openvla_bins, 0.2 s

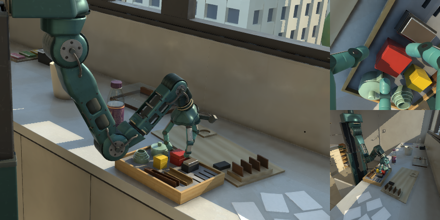R 59 128 1710, -8 94 33, -69 19 -70, 63, tips 0 -35 153, 37 21 152, -36 21 153. Base. Camera 1663, 7 -94 -35

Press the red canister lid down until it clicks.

121 126 120 128 128 128 109 128 128 128 128 128 128 128 128 128 128 128 128
